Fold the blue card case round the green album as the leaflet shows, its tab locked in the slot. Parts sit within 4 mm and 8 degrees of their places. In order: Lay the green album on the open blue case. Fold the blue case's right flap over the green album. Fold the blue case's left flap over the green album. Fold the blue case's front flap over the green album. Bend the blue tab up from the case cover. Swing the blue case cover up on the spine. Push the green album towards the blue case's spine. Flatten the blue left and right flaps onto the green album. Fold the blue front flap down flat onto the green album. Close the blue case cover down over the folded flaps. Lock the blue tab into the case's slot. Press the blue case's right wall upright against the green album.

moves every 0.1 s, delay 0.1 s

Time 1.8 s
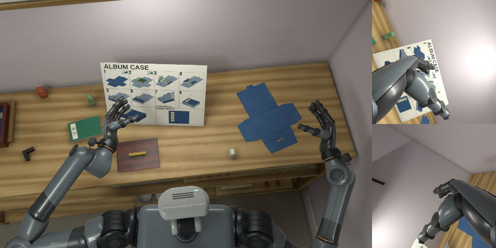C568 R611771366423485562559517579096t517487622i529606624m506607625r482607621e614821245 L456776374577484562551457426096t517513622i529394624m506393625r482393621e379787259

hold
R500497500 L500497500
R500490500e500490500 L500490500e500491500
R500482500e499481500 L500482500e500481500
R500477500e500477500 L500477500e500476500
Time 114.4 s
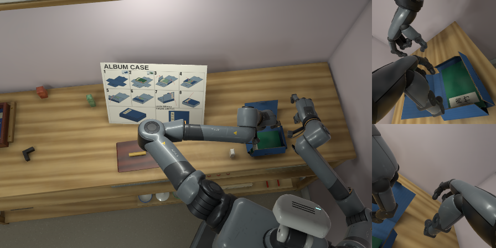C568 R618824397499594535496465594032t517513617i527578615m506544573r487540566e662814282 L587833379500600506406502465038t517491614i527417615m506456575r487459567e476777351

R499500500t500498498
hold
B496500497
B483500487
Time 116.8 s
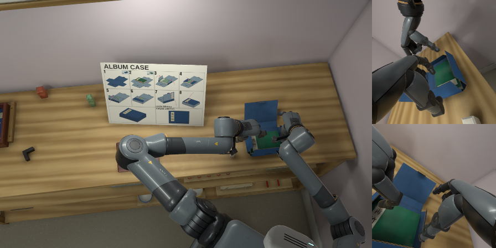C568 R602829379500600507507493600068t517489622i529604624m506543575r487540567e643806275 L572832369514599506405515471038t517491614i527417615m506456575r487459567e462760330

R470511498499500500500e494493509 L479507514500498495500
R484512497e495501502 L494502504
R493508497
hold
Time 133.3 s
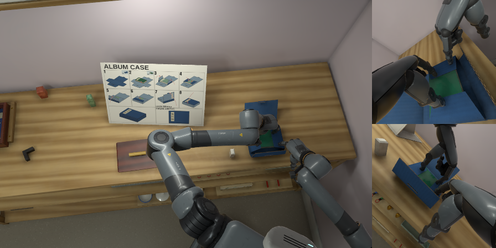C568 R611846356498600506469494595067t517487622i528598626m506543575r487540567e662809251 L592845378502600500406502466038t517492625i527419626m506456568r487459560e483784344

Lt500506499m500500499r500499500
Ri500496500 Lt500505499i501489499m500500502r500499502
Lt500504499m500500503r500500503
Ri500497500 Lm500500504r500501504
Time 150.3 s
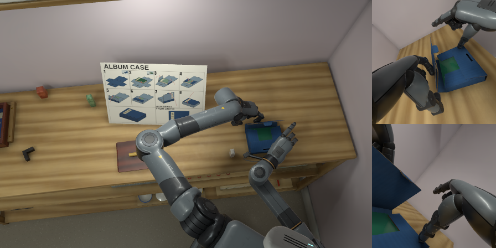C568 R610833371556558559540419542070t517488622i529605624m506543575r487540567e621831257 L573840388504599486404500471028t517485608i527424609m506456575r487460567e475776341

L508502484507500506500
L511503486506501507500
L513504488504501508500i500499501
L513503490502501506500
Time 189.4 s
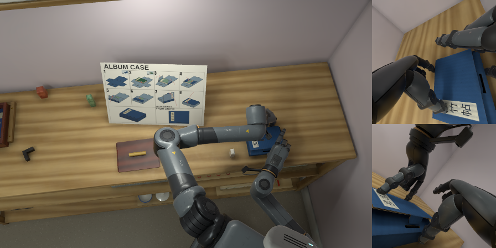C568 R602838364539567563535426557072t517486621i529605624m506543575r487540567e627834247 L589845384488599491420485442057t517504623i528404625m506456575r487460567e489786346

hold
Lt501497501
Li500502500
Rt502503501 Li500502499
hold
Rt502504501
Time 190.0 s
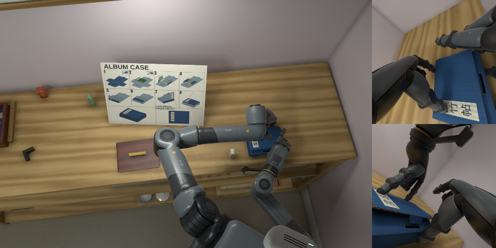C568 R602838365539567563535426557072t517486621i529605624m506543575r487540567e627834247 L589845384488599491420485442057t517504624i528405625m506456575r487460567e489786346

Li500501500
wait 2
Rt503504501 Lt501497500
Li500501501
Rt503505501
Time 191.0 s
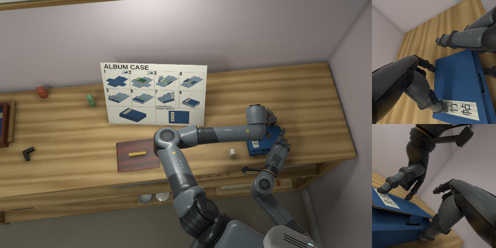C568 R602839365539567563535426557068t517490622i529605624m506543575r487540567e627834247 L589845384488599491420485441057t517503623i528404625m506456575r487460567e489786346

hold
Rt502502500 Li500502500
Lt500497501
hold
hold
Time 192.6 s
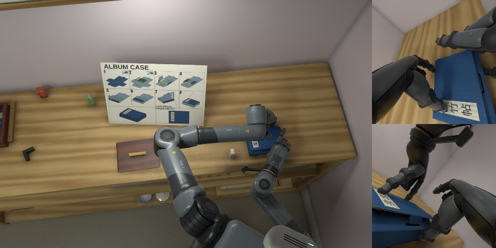C568 R603839365539567563535426557068t517490622i529605624m506543575r487540567e627834247 L589845384488599491420485442056t517503624i528405625m506456575r487460567e489786346

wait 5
Lt500499500
hold
hold
hold
Lt501499500
hold
hold
Lt501500500i500501501
hold
hold
Li500501500
hold
hold
Lt500499500
hold
hold
hold
Li500501499
hold
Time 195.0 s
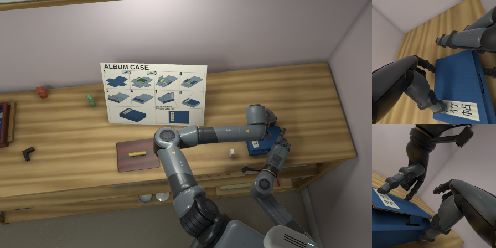C568 R603839365539567563535426557068t517490622i529605624m506543575r487540567e627834247 L589845384488599491420485442056t517503623i528405625m506456575r487460567e489786346

hold
hold
hold
Li500500501
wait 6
L500502499501501499500t500499501
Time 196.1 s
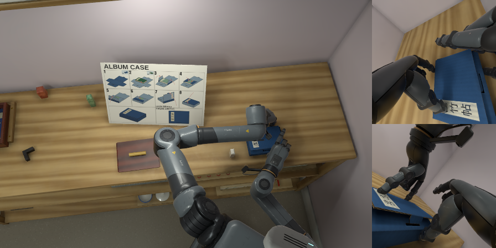C568 R602839365539567563535426557068t517490622i529605624m506543575r487540567e627834247 L589845384488599491420485442056t517503623i528404625m506456575r487460567e489786346

L500502499502501498500
L499502499502500498500
L499503499501500498500
L499503500501500498500
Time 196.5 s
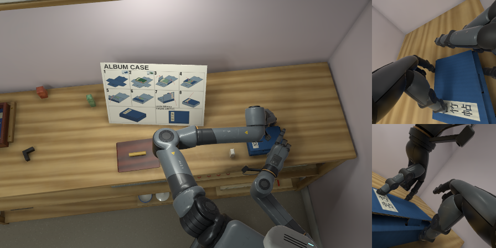C568 R602839365539567563535426557068t518490622i529605624m506543575r487540567e627834247 L589845384490599493420488441056t517503624i528405625m506456575r487460567e488786346

L499503500502500498500
hold
Rt501502500
hold
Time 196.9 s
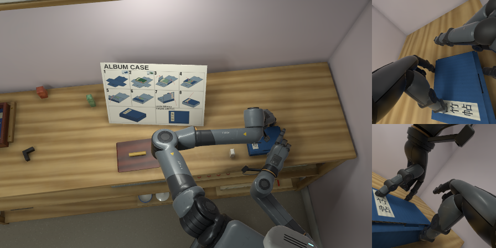C568 R602838365539567563535426557068t518490622i529605624m506543575r487540567e627834247 L589845383492600494420490441056t517503624i528405625m506456575r487460567e487786345

Lt500500499
hold
Rt500501501 Li500500499
Lt500499500
hold
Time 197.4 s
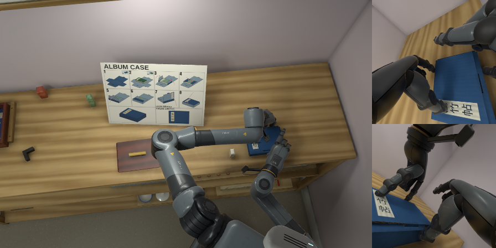C568 R602838365539567563535426557068t518490621i529605624m506543575r487540567e627834247 L589846383492600494420490441057t517504623i528405625m506456575r487460567e487786345

hold
Rt501502500
Li500500501
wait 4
Lt500498501
hold
hold
Li500501500
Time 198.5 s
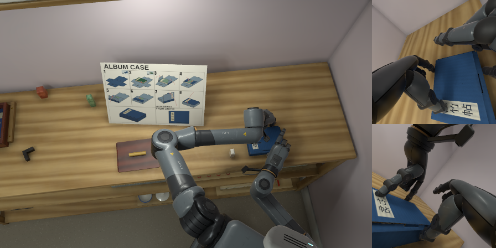C568 R602838365539567563535426557067t517491622i529605624m506543575r487540567e627834247 L589846383492600494420490441056t517503624i528404625m506456575r487460567e487786345

hold
hold
hold
hold
hold
hold
hold
hold
Lt500499500
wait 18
Rt500501500
hold
hold
hold
hold
hold
Li500500499
hold
Lt499499500
hold
Rt501501501
Li500501501
hold
hold
Lt500499500
hold
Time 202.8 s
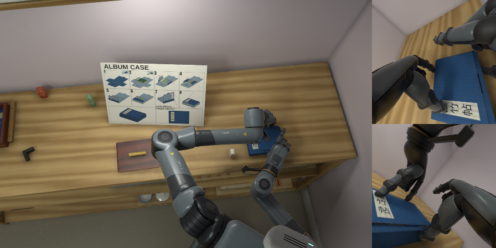C568 R602838365539567563535426557068t517490622i529605624m506543575r487540567e627834247 L589846383492600494420490441057t517503623i528404625m506456575r487460567e487786345

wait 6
Rt501502500 Lt500498500
hold
Rt501501500
L500501500501500499500
L499502500501500498500
L499502500501500498500
hold
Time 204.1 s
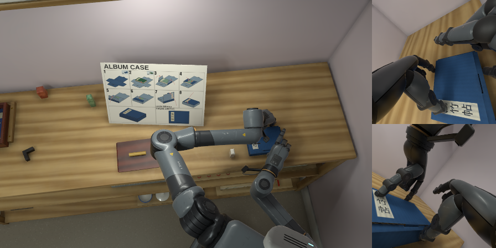C568 R602838365539567563535426557067t517490622i529605624m506543575r487540567e627834247 L589845383494600495420492441057t517504623i528405625m506456575r487460567e486787345

L499503500501500498500t501498501
hold
L499504499t501497501
hold
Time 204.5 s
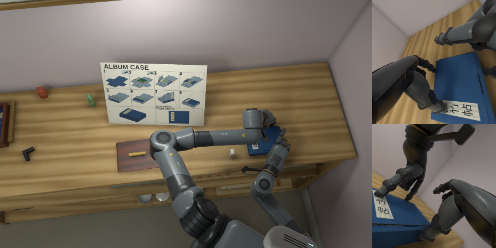C568 R602838365539567563535426557067t518490622i529605624m506543575r487540567e627834247 L589845383495600496420493441057t517503623i528405625m506456575r487460567e485787345

hold
Lt501497501
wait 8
Rt500501500
Lt502498500
hold
hold
hold
Li500500501
hold
hold
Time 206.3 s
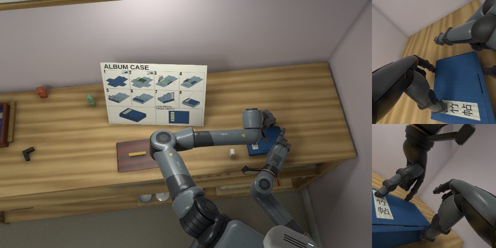C568 R602838365539567563535426557067t517491622i529605624m506543575r487540567e627834247 L589845383495600495420493441057t517503623i528404625m506456575r487460567e485787345

Li500501500
L500504500
Rt501501500
hold
Li500501500
Li500501499
hold
Lt502497501i500500499
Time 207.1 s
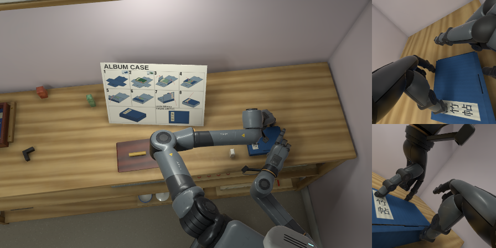C568 R602838365539567563535426557067t517491622i529605624m506543575r487540567e627834247 L589845383495600496420493441057t517504623i528405625m506456575r487460567e485787345

hold
Lt502496501
hold
hold
L499504500501500499500
Li500500501
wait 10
Lt501497501
hold
hold
hold
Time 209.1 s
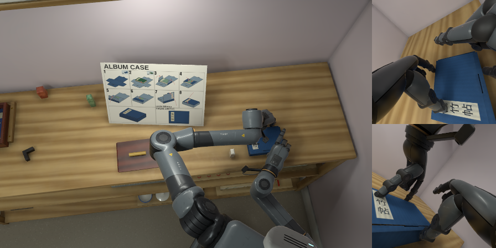C568 R602838365539567563535426557067t517491622i529605624m506543575r487540567e627834247 L589845383495600496420493441056t517503624i528404625m506456575r487460567e485787345

Lt501497500i500501499
hold
hold
Lt501497500
hold
Li500500501
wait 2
Rt501501501 Lt501497501
Lt501496501i500501500
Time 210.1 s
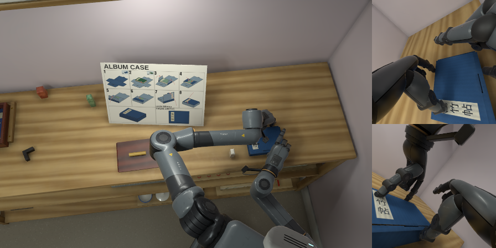C568 R602838365539567563535426557067t517490622i529605624m506543575r487540567e627834247 L589845383495600496420493441057t517504623i528404625m506456575r487460567e485787345

hold
Lt501495501
hold
L500504500
Lt501495501
Lt501494501
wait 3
L499504500501500499500
hold
L499505500502500498500t502493501
hold
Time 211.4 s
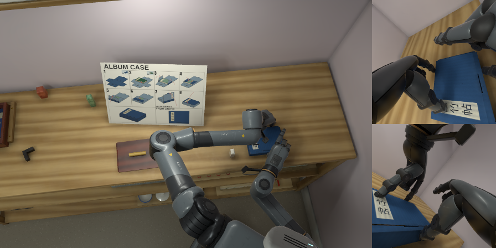C568 R602838364539567563535426557067t517491622i529605624m506543575r487540567e627834247 L589845383495600496420494441056t517503624i528404625m506456575r487460567e485787344

hold
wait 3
Lt502493502
hold
Lt502492502
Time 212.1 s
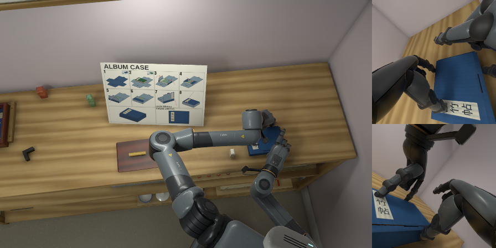C568 R602838364539567563535426557067t517491622i529605624m506543575r487540567e627834247 L589845383496600497420495441056t517503624i528404625m506456575r487460567e485787344

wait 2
Lt501493501
Lt501494500
hold
Lt501495500
hold
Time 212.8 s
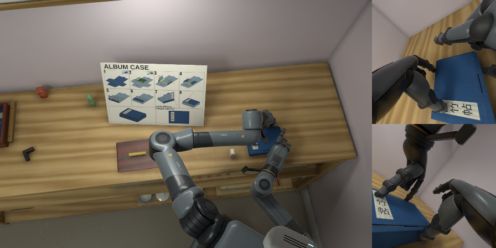C568 R602838364539567563535426557067t517491622i529605624m506543575r487540567e627834247 L589845383496600497420495441056t517503624i528404625m506456575r487460567e485787344

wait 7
Li500502500
hold
Li500502501
L500504500499500500500i500501501
L500504501498500502500
L501502501498501502500t502495501
L501501501499501502500
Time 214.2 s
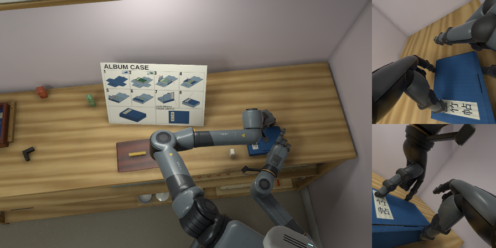C568 R602838365539567563535426557067t517491622i529605624m506543575r487540567e627834247 L589845383494600495420492441056t517502624i528404625m506456575r487460567e486787345

L501500500499500502500t501496501
L501500500i500501500
hold
Lt500499500
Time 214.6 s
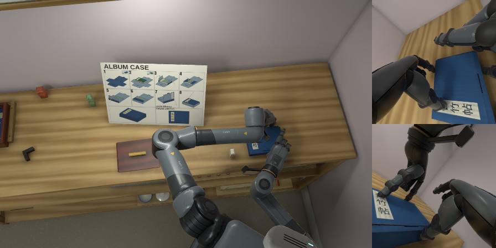C568 R602838365539567563535426557067t517491622i529605624m506543575r487540567e627834247 L589845383491599493420489441051t518498624i528405626m506456575r487460567e487786346

Lt499500500i500501499
Lt499501500
hold
Rt502501500 Lt499502500
Li500500501
Lt499503499
Lt499503499
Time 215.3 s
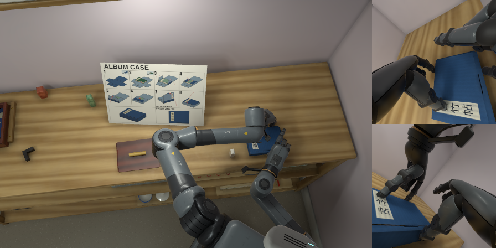C568 R602838365539567563535426557067t518491622i529605624m506543575r487540567e627834247 L589846384491599493420489441053t517500625i528405625m506456575r487460567e487786346

Lt499503499
Li500500499
Rt501502501 Lt500501500
hold
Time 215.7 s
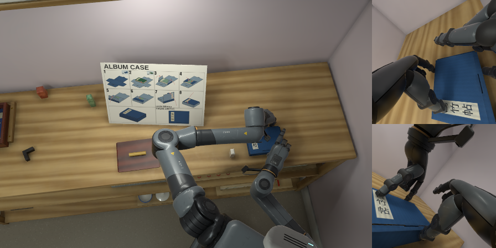C568 R602838365539567563535426557067t518491622i529605624m506543575r487540567e627834247 L589846384491599493420489441056t516503624i528405625m506456575r487460567e487786346

Li500499500
hold
hold
Rt501501500
Li500501501
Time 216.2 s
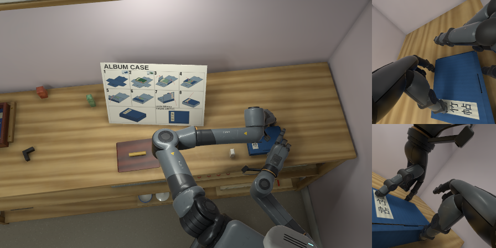C568 R602838365539567563535426557067t518491622i529605624m506543575r487540567e627834247 L589846384491599493420489441057t516503624i528404625m506456575r487460567e487786346

hold
hold
hold
Li500501500
hold
Li500502500
hold
hold
Rt500501500
Li500501500
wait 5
Li500502500
hold
hold
hold
Rt501502501
hold
hold
hold
Rt501501500
hold
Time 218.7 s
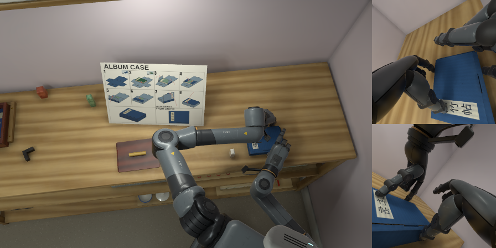C568 R602838365539567563535426557067t517491622i529605624m506543575r487540567e627834247 L589846384491599493420489441057t516503624i528405625m506456575r487460567e487786346

hold
hold
hold
hold
hold
hold
Li500501501
hold
hold
hold
Li500502500
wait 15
Li500502500
hold
hold
Rt502501500
hold
hold
hold
hold
Rt501501500 Li500501500
hold
hold
hold
Rt500501500
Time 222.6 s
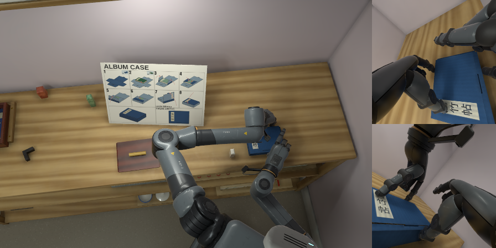C568 R602838365539567563535426557067t517491622i529605624m506543575r487540567e627834247 L589846384491599493420489441057t516503624i528404625m506456575r487460567e487786346

hold
hold
hold
hold
Li500501501
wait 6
Li500502500
hold
hold
Li500501500
hold
hold
Li500501500
hold
hold
hold
Li500501500
hold
hold
hold
hold
R501499497 L500499501499499501500
R503497493 L500499502498498502500
R512494492498498502500t500499501 L500498502
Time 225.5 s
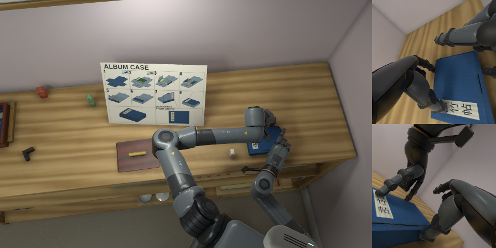C568 R603838364539567563535426557066t518492622i529605624m506543575r487540567e627834247 L589845384491599493420488441057t516503624i528405625m506456575r487460567e488786346

R522491494495494503500t499496500 L501498502499499502500
R528492499493491503500t499496500 Li500499500
R530495504492489503500
R530496506493488503500t500498500e532488492
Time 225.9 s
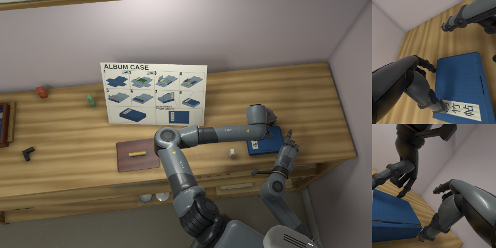C568 R610835362532572561533431564069t517489622i529605624m506543575r487540567e634834241 L589845384488599491422485439056t516503624i528405625m506456575r487460567e489786347

R530496506493487503500
R533498507493487503500
R536499508493487502500
R536499509493486502500
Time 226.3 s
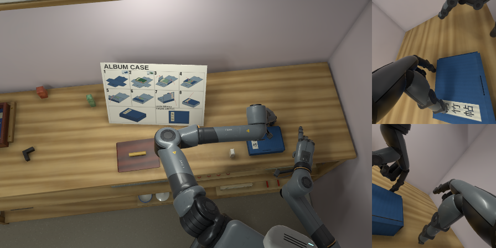C568 R623835365517580558522440577071t517487622i529605624m506543575r487540567e648827238 L589845385488599491422485439057t516503624i528404625m506456575r487460567e489786347

R533499508494487502500
R521499505496493501500
hold
R500500500
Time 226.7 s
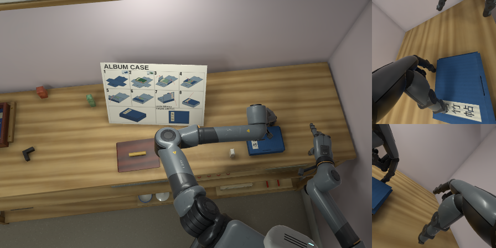C568 R636835368506585553509447584071t517487622i529605624m506543575r487540567e660817238 L589845385488599491422485439057t516503624i528404625m506456575r487460567e489786347

R500499500500500500500
hold
hold
hold
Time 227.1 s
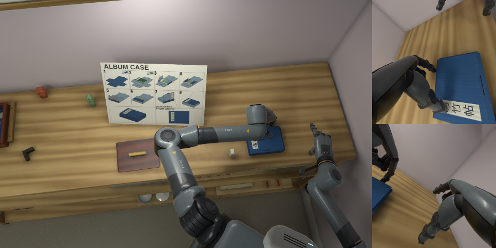C568 R636834368506585552509447585071t517487622i529605624m506543575r487540567e661817238 L589845385488599491422485439057t516503624i528404625m506456575r487460567e489786347

hold
L500499500
L500499499
hold
hold
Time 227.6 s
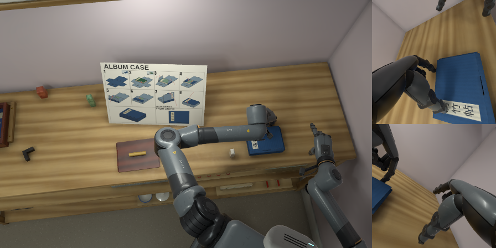C568 R636834368506585552509447585071t517487622i529605624m506543575r487540567e661817238 L589845384488599491422485439057t516503624i528404625m506456575r487460567e489786347

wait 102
R491504510500499506500 L500500500501500499500
R482508522500499511500e489504520 L499501499502500498500
R478509527500499513500 L498502498502500497500
R478510527500499513500 L498503498502501497500
